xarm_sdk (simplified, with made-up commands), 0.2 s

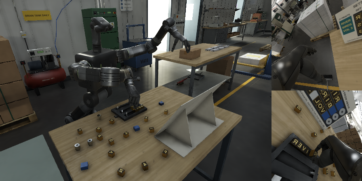R 358 -102 63, -11 -27 -96, 92 -38 0, 12, tips 15 27 124, 15 63 125, 7 45 63, -11 42 56, -22 42 51. L 540 339 356, 0 0 -100, -100 1 0, 96, tips 15 12 123, 21 -106 124, 4 -106 125, -13 -107 122, -28 -104 102. Base. Camera 824 -905 612, -43 79 -42, 88 46 -4
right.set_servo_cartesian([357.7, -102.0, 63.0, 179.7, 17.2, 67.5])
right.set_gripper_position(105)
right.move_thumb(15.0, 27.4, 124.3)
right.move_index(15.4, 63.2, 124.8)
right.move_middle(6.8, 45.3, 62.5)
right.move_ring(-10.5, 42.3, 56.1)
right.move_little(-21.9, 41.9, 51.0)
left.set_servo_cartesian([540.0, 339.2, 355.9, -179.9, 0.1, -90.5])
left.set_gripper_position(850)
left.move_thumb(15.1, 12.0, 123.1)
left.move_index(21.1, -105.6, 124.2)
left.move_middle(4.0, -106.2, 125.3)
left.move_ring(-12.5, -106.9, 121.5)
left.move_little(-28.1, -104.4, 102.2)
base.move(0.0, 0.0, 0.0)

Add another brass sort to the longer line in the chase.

right.set_servo_cartesian([357.9, -103.8, 59.1, 179.8, 17.2, 67.6])
right.set_gripper_position(0)
right.move_thumb(16.0, 41.0, 120.0)
right.move_index(17.4, 50.7, 121.0)
right.move_middle(6.8, 45.3, 62.4)
right.move_ring(-9.9, 41.8, 56.5)
right.move_little(-21.1, 41.1, 50.8)
left.set_servo_cartesian([540.0, 339.0, 356.1, -179.9, 0.1, -90.5])
base.move(0.1, -0.1, 0.0)
